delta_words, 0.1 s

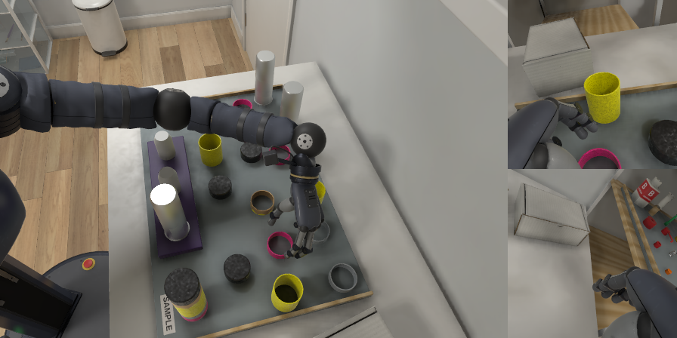R -157 519 -70, 0 100 0, 98 0 -22, 96, tips 15 -12 123, 21 106 124, 4 106 125, -13 107 122, -28 104 102. L 77 701 299, -42 88 -22, -46 0 89, 68, tips 16 -5 124, 24 -88 125, 6 -89 125, -10 -40 66, -21 -39 59. Base. Camera 772, 2 83 56, 100 -2 0

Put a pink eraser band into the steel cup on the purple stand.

R right 0 L right 1 down 2 away 1 tipaway 0 close 1t500499500i500500500m500500500r500500501l500500501 B500500500
